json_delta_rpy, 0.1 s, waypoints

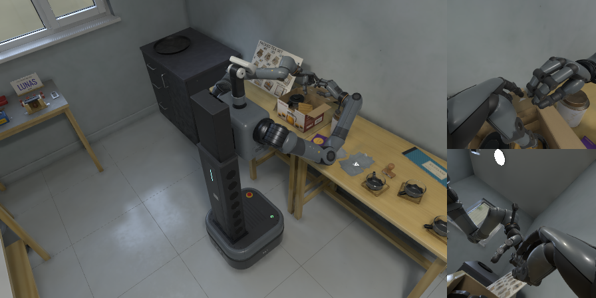R 571 -34 1010, -9 91 -41, -5 40 91, 24, tips 17 26 124, 25 67 124, 6 67 125, -13 40 66. L 573 12 991, 2 -43 -90, -100 0 -2, 54, tips 17 2 124, 28 -94 125, 6 -43 74, -13 -40 66. Base. Camera -653 -1007 2055, 36 63 -69, 80 -58 -11

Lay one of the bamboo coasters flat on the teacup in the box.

{"right": {"position": {"x": -0.9, "y": 1.5, "z": -0.4}, "rotation": {"roll": -1.1, "pitch": -0.1, "yaw": 0.0}, "grip": 0.32, "thumb": {"thumb_x": 0.0, "thumb_y": -5.0, "thumb_z": 0.0}, "index": {"index_x": 0.0, "index_y": 5.0, "index_z": 0.0}, "middle": {"middle_x": 0.0, "middle_y": 5.0, "middle_z": 0.0}, "ring": {"ring_x": -0.2, "ring_y": 0.1, "ring_z": -0.3}}, "left": {"position": {"x": -0.6, "y": 3.0, "z": 1.8}, "thumb": {"thumb_x": 0.4, "thumb_y": -1.0, "thumb_z": 0.6}, "index": {"index_x": 0.0, "index_y": 1.0, "index_z": 0.0}, "middle": {"middle_x": 0.0, "middle_y": -0.7, "middle_z": -0.4}, "ring": {"ring_x": 0.0, "ring_y": 0.0, "ring_z": 1.0}}}
